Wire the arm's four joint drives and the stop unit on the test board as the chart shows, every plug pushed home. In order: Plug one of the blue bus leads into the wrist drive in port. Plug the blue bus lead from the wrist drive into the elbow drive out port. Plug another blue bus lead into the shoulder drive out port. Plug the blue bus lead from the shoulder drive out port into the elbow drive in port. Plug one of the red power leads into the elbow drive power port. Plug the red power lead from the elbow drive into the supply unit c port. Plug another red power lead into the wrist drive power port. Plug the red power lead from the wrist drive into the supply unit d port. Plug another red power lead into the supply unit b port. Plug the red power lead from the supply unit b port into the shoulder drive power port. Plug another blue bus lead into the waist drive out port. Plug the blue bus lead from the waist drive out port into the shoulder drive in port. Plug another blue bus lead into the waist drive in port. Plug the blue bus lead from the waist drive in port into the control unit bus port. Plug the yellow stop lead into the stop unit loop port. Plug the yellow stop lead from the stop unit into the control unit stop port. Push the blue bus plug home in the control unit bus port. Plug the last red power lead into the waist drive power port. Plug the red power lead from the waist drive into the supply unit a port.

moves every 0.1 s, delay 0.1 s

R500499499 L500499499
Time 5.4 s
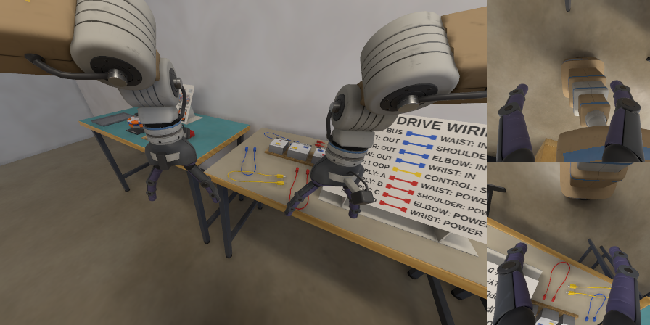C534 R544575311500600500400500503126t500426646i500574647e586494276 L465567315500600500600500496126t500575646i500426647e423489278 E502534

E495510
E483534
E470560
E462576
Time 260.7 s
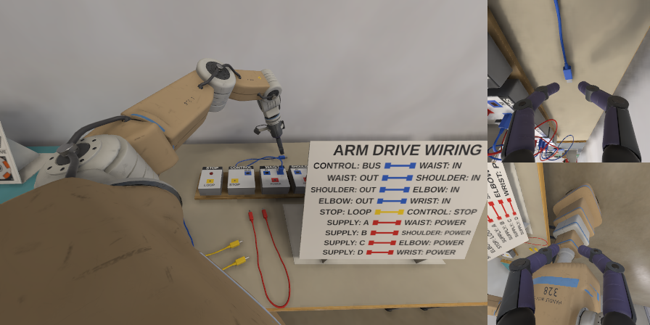C544 R603561218461591514508519402028t500477646i500522646e604499159 L541614392534594500499500600029t500523646i500478646e480533351 E550544

L499488501492478492500
L499485502489473490500
L498483504487469488500
L497483505485467487500
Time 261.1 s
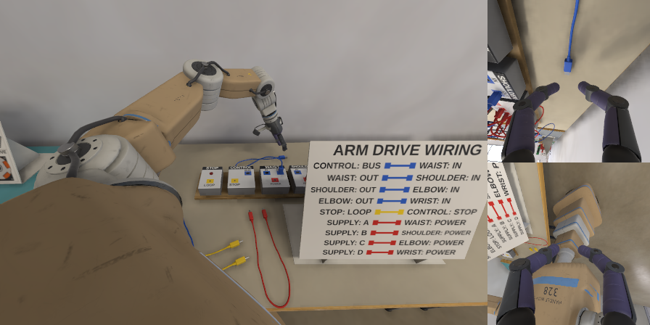C544 R603561218461591514508519402028t500477646i500522646e604499159 L541610393544590502470512595029t500523646i500478646e471533353 E550544

L496485504484467485500
L495487503482468483500
L494489503480470483500
L494492503478471483500
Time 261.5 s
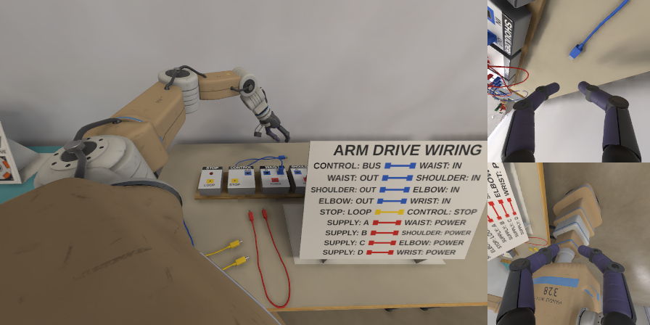C544 R603561218461591514508519402028t500477646i500522646e604499159 L541604396560580507436542564029t500523646i500478646e456538355 E550544

L495493503476473484500
L495494503475474486500
L496496503473475487500
L496497502471476486500
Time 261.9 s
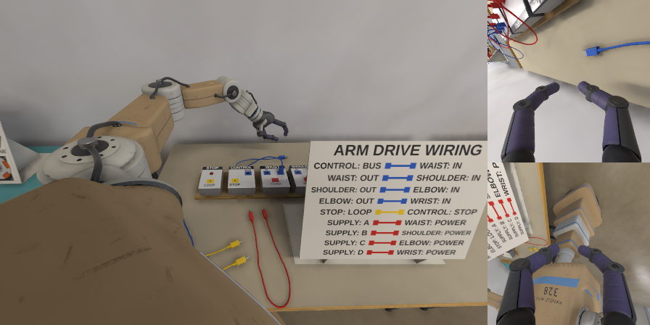C544 R603561218461591514508519402028t500477646i500522646e604499159 L539601398573568510432572514029t500523646i500478646e445545354 E550544

L497499501471478486500
L497500500469480485500
L498500499468482486500
L498500499467484487500e498510498
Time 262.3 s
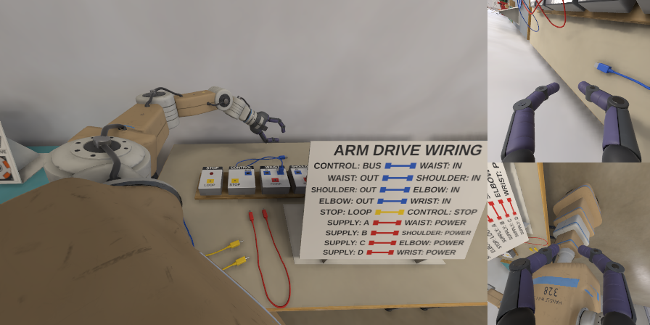C544 R603561218461591514508519402028t500477646i500522646e604499159 L538600399583555508452578459029t500523646i500478646e440551353 E550544

L498501498465485488500
L498503496464486488500
L500508493466487487500
L502515490467486487500
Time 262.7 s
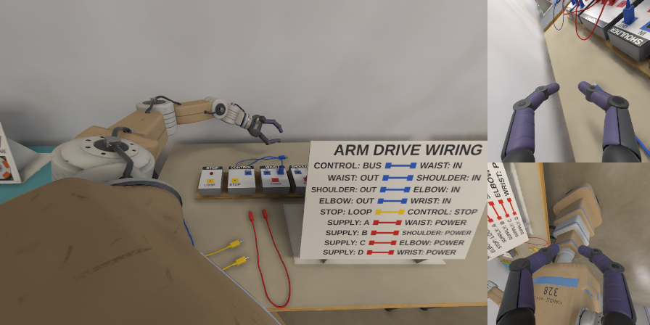C544 R603560218461591514508519402028t500477646i500522646e604499159 L538601398590543503479551416029t500523646i500478646e439556351 E550544

L503521486470487488500
L504523484475489490500
L504524487482492492500
L503521492490495495500
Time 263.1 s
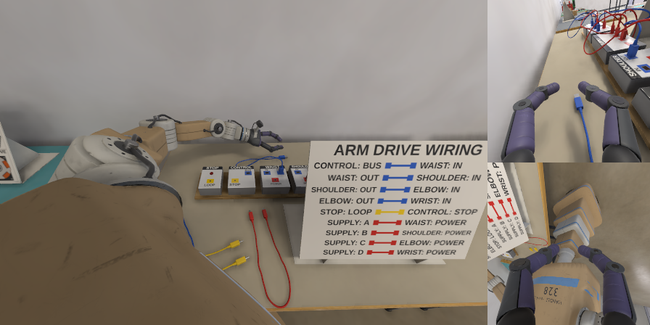C544 R603560218461591514508519402028t500477646i500522646e604499159 L539608394595530504500514401029t500523646i500478646e437567347 E550544

L502513495496498498500
hold
L500499498500500500500
L499498499
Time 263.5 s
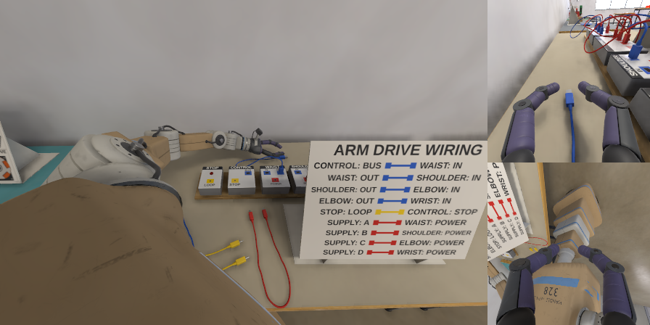C544 R604560218461591514508519402028t500477646i500522646e604499159 L540616392597524506506500400029t500523646i500478646e439573345 E550544

L500500499
L502509499
L503519498500499499500
L503519499
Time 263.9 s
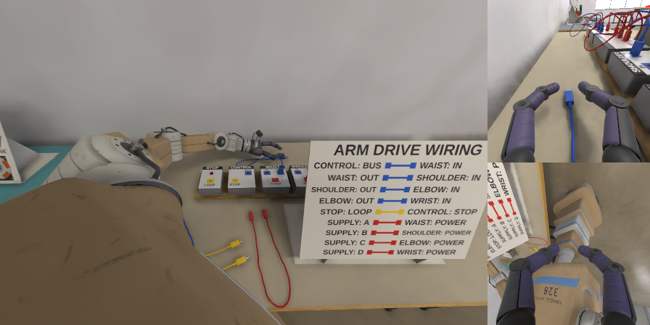C544 R604560218462591514508519402028t500477646i500522646e604499159 L541618392597524506506500400029t500523646i500478646e440574345 E550544

L503515499i500501500
L502510499t500493498i500511497
L501506499t500496500i500504500
L500502500t500496500i500504500
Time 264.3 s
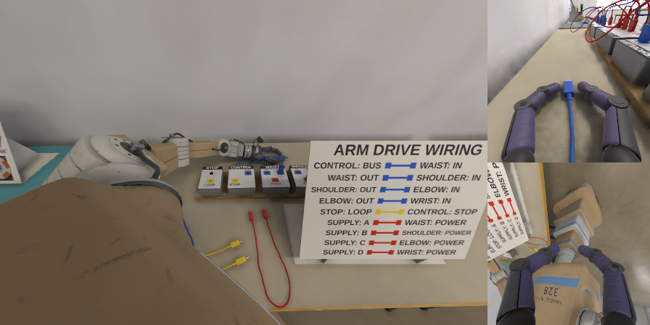C544 R603560218461591514508519402028t500477646i500522646e604499159 L542626392597524507507500400021t500520645i500482645e445578343 E550544

L500500499t500498501i500502501
Lt500496501i500503501
Lt500496500i500504500
Lt500495500i500504500
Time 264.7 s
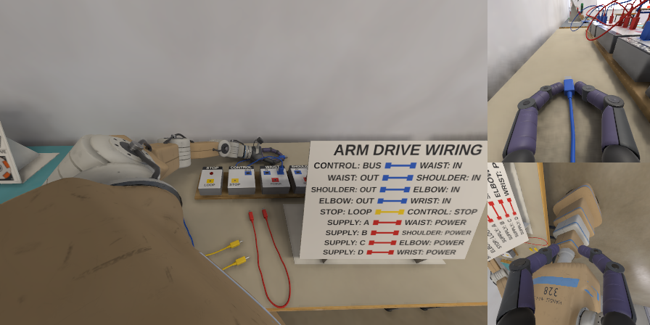C544 R603560218461591514508519402028t500477646i500522646e604499159 L542626392597524507507500400015t500516646i500485647e446579343 E550544

Lt500494498i500509497
Lt500481491i500527486
Lt500471482i500542471
Lt500468479i500545465
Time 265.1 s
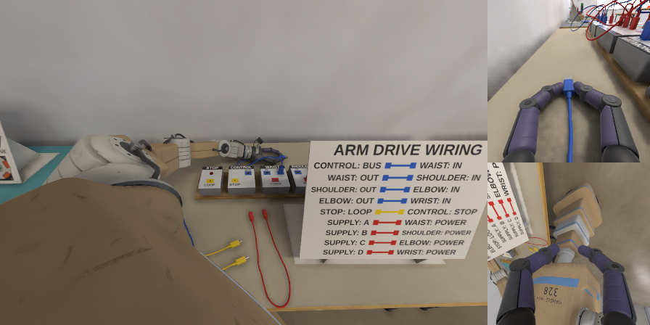C544 R603560218461591514508519402028t500477646i500522646e604499159 L542626392597524507507500400010t500513646i500487646e446579343 E550544

Lt500468480i500546466
hold
L500497498
hold
hold
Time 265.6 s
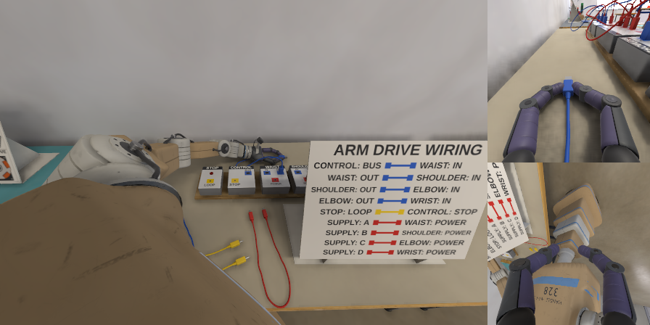C544 R603560218461591514508519402028t500477646i500522646e604499159 L542626392597524507507500400009t500512645i500487646e446578343 E550544

hold
L497487499
L494475499500501500500
L491468499500506502500
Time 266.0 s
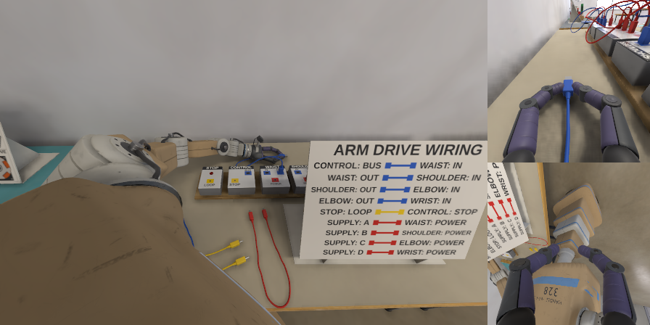C544 R603560218461591514508519402028t500477646i500522646e604499159 L541623392597524507507500400009t500512645i500487646e444578343 E550544

L491466499500512504500
L494468500499517505500
L497472499499519506500
L500470497503518508500
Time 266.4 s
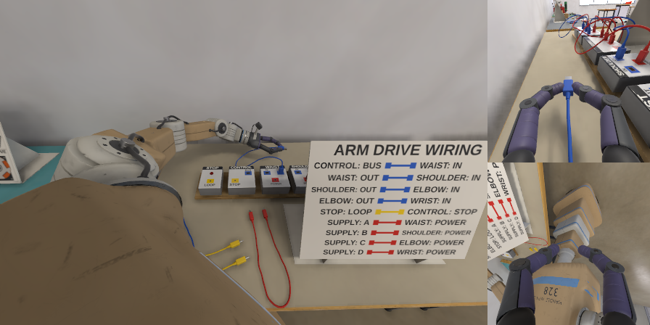C544 R604560218462591514508519402028t500477646i500522646e604499159 L539612391596528492492499400009t500512645i500487646e444567349 E550544

L501467494508517510500
L504466490514517515500
L506468488520517519500
L507472486525519522500
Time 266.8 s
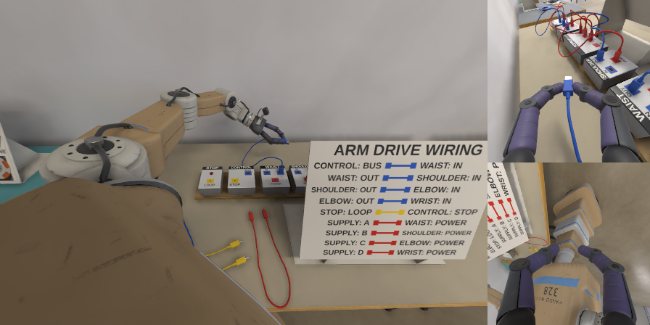C544 R603560218462591514508519402028t500477646i500522646e604499159 L540598388583548472464509407009t500512645i500487646e455550354 E550544

L507475486526520522500
L508476484527522522500
L510478479527524522500
L516478468528526521500e539452479
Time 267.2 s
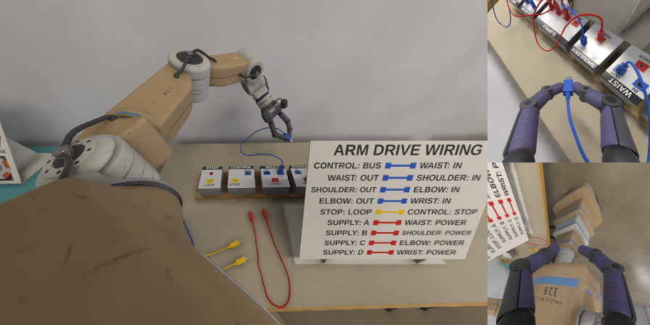C544 R603560218461591514508519402028t500477646i500522646e604499159 L542590383555580476433525430009t500512645i500487646e467528353 E550544

L520480458528526520500t500470482i500546465
L517488455527524520500
L513498457525522521500e546479469
L510511462523519521500
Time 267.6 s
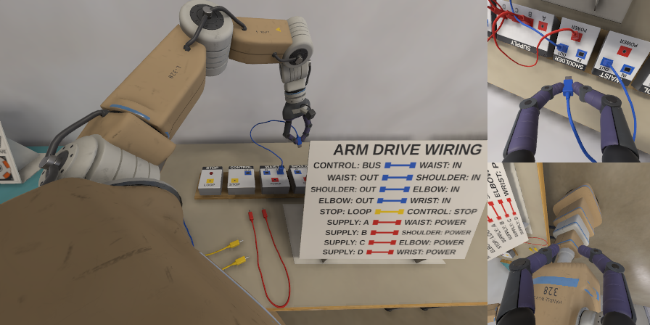C544 R603560218461591514509519402028t500477646i500522646e604499159 L549585367523597498407521470009t500512645i500487646e481510344 E550544

L508522469518514518500
L504526479512508513500
L500522490506504507500
L499513496
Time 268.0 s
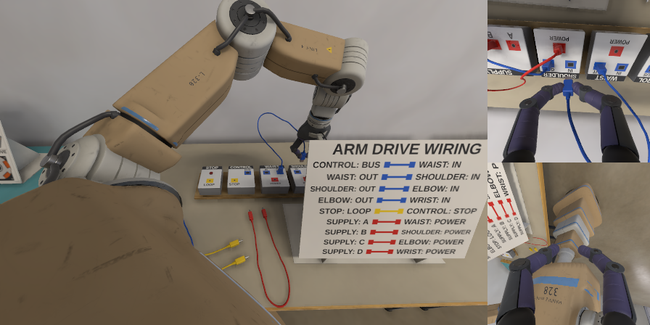C544 R603560218461591514508519402028t500477646i500522646e603498159 L551594356501598519401503490009t500512645i500487646e498509333 E550544

hold
hold
hold
hold
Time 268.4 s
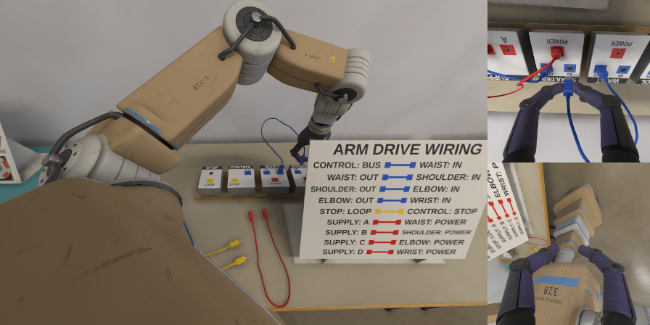C544 R603560218461591514508519402028t500477646i500522646e604498159 L552596356500598520400502491009t500512645i500487646e500511332 E550544

L498499500
L497500501
L497500501
hold
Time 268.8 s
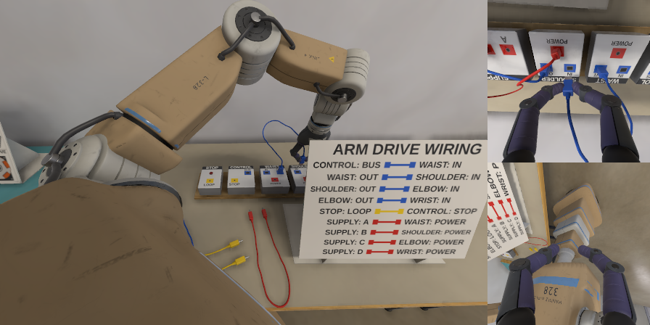C544 R603560218461591515508519402028t500477646i500522646e604498159 L551597356500598520400502491009t500512645i500487646e500511333 E550544

L498499500501500500500
hold
hold
hold
